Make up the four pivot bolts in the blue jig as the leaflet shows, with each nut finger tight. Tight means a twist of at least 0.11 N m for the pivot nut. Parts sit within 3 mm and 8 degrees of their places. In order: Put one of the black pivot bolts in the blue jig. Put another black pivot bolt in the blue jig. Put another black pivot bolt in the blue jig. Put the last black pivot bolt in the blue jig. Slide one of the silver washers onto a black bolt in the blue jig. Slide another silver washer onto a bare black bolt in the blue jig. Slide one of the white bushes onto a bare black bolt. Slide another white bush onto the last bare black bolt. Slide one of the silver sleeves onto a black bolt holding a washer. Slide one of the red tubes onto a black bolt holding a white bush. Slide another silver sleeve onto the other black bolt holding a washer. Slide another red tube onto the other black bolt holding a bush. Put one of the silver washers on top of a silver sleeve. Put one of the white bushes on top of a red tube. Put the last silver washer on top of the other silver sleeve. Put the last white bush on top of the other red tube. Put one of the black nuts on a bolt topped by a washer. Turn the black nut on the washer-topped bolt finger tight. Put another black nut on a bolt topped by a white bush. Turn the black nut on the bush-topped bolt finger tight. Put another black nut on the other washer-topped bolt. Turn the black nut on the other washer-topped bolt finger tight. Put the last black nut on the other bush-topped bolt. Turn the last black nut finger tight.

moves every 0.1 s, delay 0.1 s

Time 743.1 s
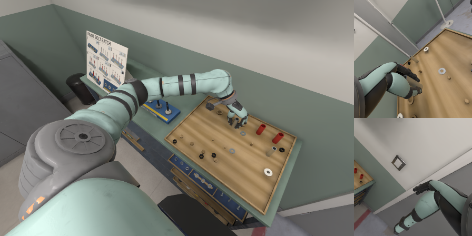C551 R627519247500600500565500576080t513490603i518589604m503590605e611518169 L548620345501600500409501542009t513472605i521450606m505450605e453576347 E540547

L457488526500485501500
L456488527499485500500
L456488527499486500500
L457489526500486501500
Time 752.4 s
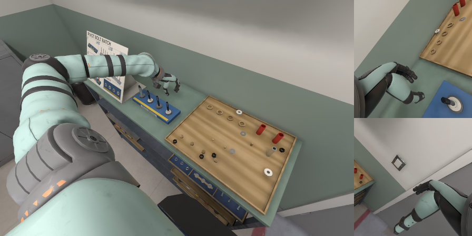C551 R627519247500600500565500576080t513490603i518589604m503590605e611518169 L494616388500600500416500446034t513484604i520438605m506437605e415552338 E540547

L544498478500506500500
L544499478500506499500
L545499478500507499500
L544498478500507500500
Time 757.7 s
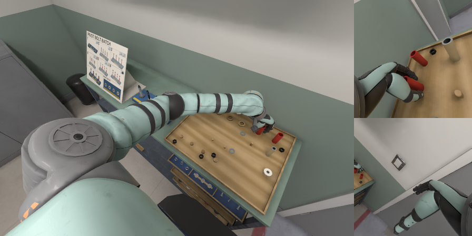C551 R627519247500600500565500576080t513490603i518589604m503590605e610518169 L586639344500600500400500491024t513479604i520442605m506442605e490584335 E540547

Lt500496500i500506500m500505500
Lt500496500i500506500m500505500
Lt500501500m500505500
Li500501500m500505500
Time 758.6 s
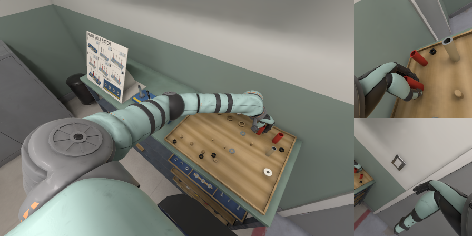C551 R627519247500600500565500576080t513490603i518589604m503590605e610518169 L586639344500600500400500491016t512476605i520448606m506447605e490584335 E540547

Lm500502499
hold
hold
hold
hold
Lt501494498
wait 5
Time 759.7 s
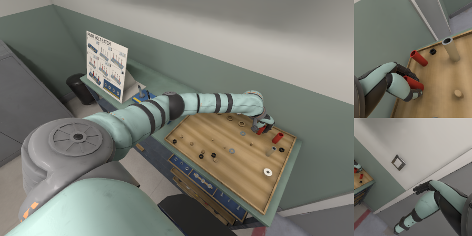C551 R627519247500600500565500576080t513490603i518589604m503590605e610518169 L586639344500600500400500491016t513476604i520448606m506447605e490584335 E540547

hold
L498495500
L498490500
L496481501
L491473503
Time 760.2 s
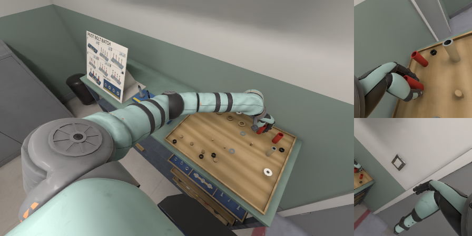C551 R627519247500600500565500576080t513490603i518589604m503590605e610518169 L586636344500600500400500491016t513476604i520448606m506447605e489582337 E540547

L477472509
L463474515
L456478518
L454481519
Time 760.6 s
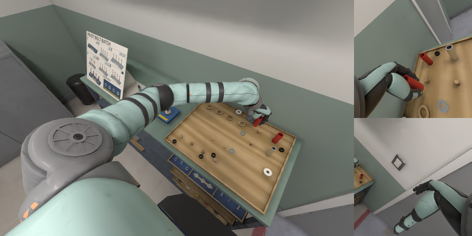C551 R627519247500600500565500576080t513490603i518589604m503590605e610518169 L574625349501600501400501491016t513476604i520447606m506447605e475578345 E540547

L453484519499499501500
L453485519
L453486519
L453487519
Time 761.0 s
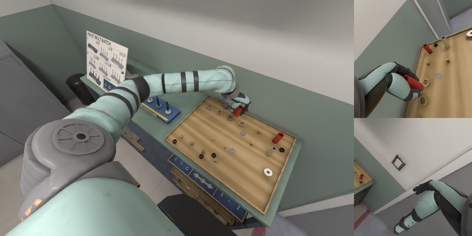C551 R627519247500600500565500576080t513490603i518589604m503590605e611518169 L554618358500600500401500490016t513476604i520447606m506447605e456573348 E540547

L453487520
L453488520
L453489519
L452489520
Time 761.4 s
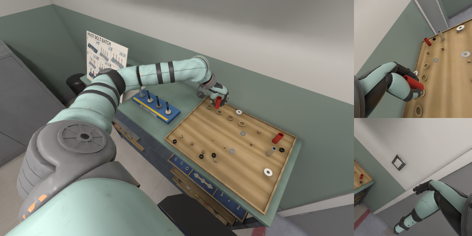C551 R627519247500600500565500576080t513490603i518589604m503590605e611518169 L534613367500600500401500490016t513476604i520447606m506447605e438566347 E540547

L452489520500499500500
L453490520
L453491520
L452492520
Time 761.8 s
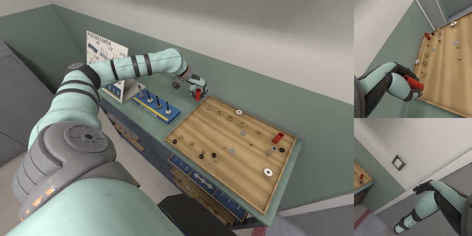C551 R627519247500600500565500576080t513490603i518589604m503590605e611518169 L514609376501600501401501489016t513476604i520447606m506447605e423558343 E540547

L453492519
L453493519
L453494520500499501500e484485490
L453495519e487487491
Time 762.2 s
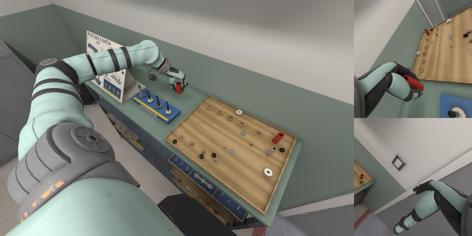C551 R627518247500600500565500576080t513490603i518589604m503590605e611518169 L493606385501600500401501489016t513476604i520447606m506447605e413551337 E540547

L453496519e489490491
L452497519
L452501519
L455506518
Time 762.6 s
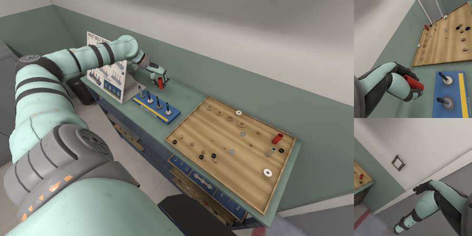C551 R627520248500600500565500576080t513490603i518589604m503590605e611518169 L472606395500600500401500488016t513476604i520447606m506447605e409550334 E540547

L464510515
L474514510500499501500
L485513505
L495509501
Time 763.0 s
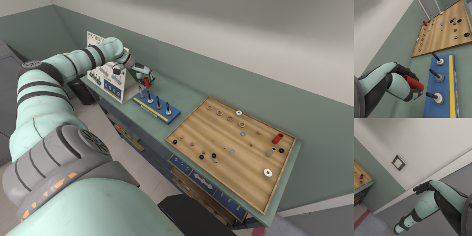C551 R627519248500600500565500576080t513490603i518589604m503590605e611518169 L457612401500600500401500488016t513476604i520447606m506447605e410554334 E540547

L499504498
L500500498
hold
hold
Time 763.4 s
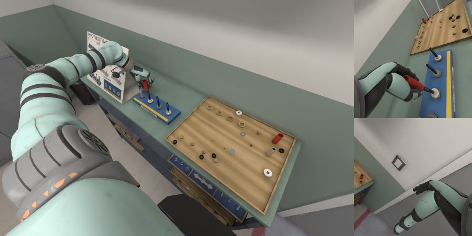C551 R627519248500600500565500576080t513490603i518589604m503590605e611518169 L457614401500600500401500488016t513476604i520447606m506447605e410555334 E540547

hold
hold
L501498498
hold
L501497498
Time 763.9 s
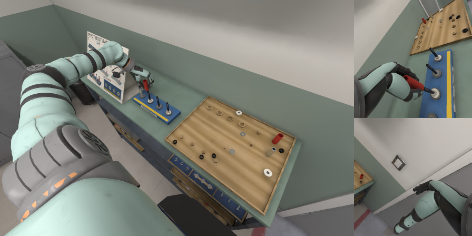C551 R627519248500600500565500576080t513490603i518589604m503590605e611518169 L457614401500600500401500488016t513476604i520447606m506447605e410555334 E540547

hold
hold
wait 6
L499503499499500498500
L499508499498500497500
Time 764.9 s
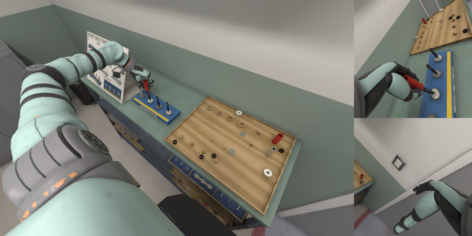C551 R627519248500600500565500576080t513490603i518589604m503590605e611518169 L457614401500600500401500488016t513476604i520447606m506447605e410556334 E540547

L499511499499500498500e502516500
L500514499
L500516499
L500515499
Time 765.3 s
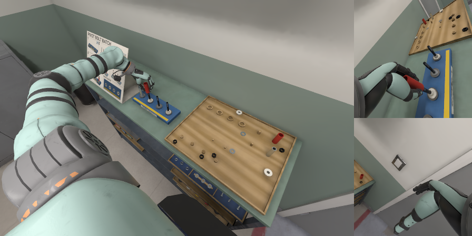C551 R627519247500600500565500576080t513490603i518589604m503590605e611518169 L457620401503600498401503488016t513476604i520447606m506447605e411562334 E540547

L500516498
L500516498
L500512498
L500507499
